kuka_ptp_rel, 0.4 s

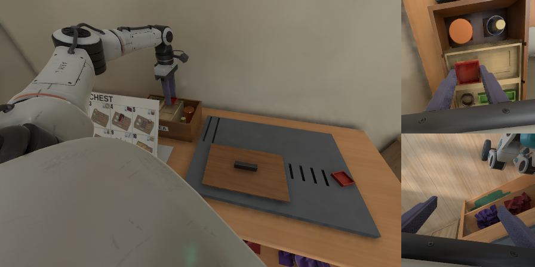R joints 14 99 24 131 -57 111 -132, 250 -351 302, 0 0 -100, 0 100 0, 128. L joints 108 69 -119 51 103 -84 105, 448 646 129, 0 0 -100, -82 -57 0, 49. Torso joints 360. Base. Head 49 44. Camera 124 62 533, 47 54 -69, 75 -66 0

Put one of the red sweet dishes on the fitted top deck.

L: PTP_REL {A1 -3.73, A2 -0.15, A3 0.39, A4 -0.33, A5 1.13, A6 3.12, A7 -0.28}
L: GRIP(39.0)
